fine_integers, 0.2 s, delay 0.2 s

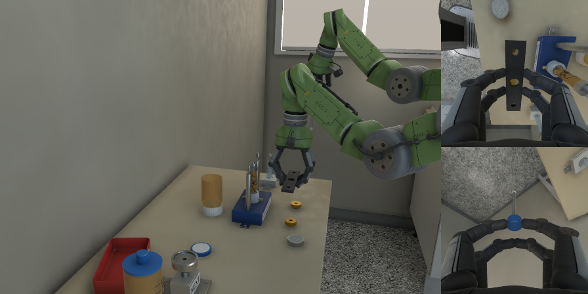R 535 -414 251, 31 -15 -94, 43 90 0, 17, tips 18 -16 131, 18 17 131, -18 5 130, -18 -6 130. L 446 -13 106, 0 1 -100, 98 21 1, 24, tips 19 20 146, 18 -20 146, -18 -21 145, -18 20 145. Base. Camera 119 941 519, 47 -83 -31, -87 -49 0
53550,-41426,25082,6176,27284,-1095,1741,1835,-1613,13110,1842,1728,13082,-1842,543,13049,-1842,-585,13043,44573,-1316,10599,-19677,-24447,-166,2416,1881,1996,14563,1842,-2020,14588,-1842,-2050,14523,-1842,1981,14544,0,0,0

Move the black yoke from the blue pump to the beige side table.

53662,-41428,25038,6174,27292,-1098,269,1864,-221,12226,1942,-572,11482,-1842,-1535,11539,-1842,1434,11537,43609,-1646,3394,-19681,-24423,-165,942,1879,411,13934,1842,365,13553,-1842,126,13611,-1842,-166,13667,20,20,2
